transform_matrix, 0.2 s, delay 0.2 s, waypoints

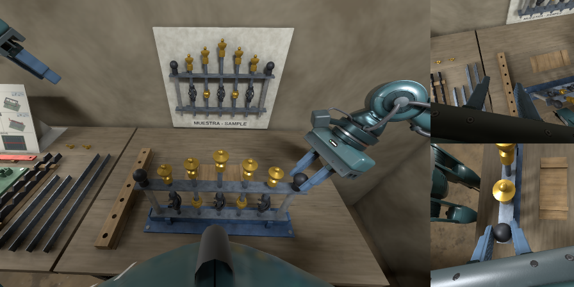R 334 -195 246, -12 45 -88, 97 24 -1, 29. L 486 375 424, 39 -18 -90, -45 -89 -1, 44. Base. Head 0 43. Camera 112 0 567, 73 0 -69, 0 -100 0
right matrix: -0.205 0.972 -0.116 0.334 0.859 0.236 0.454 -0.195 0.468 -0.007 -0.883 0.246; gripper: 0.029
left matrix: 0.804 -0.449 0.389 0.486 -0.410 -0.893 -0.185 0.375 0.430 -0.011 -0.903 0.424; gripper: 0.044
base: 0.000 0.000 0.000
head: -0.002 0.755

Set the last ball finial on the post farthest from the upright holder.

right matrix: -0.218 0.968 -0.121 0.334 0.856 0.249 0.453 -0.195 0.469 -0.005 -0.883 0.246; gripper: 0.000
left matrix: 0.803 -0.451 0.389 0.486 -0.412 -0.892 -0.184 0.375 0.430 -0.013 -0.903 0.424
base: 0.000 -0.001 0.000
